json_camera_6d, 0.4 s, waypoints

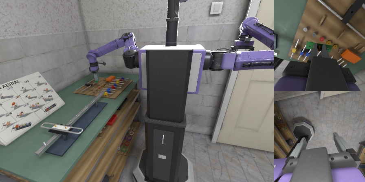R 697 -217 895, 5 89 45, 96 8 -28, 94. L -361 -110 1181, 5 89 46, -3 -46 89, 17. Base. Camera 1315, -5 -89 -45
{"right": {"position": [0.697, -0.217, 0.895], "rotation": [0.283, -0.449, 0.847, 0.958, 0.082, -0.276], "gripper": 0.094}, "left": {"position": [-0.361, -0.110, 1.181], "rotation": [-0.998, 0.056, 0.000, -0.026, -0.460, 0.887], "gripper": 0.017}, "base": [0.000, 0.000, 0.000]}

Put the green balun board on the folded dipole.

{"right": {"position": [0.697, -0.217, 0.895], "rotation": [0.283, -0.450, 0.847, 0.958, 0.082, -0.276], "gripper": 0.094}, "left": {"position": [-0.368, -0.044, 1.012], "rotation": [-0.896, 0.243, -0.371, -0.441, -0.386, 0.810], "gripper": 0.000}, "base": [0.000, 0.000, 0.000]}
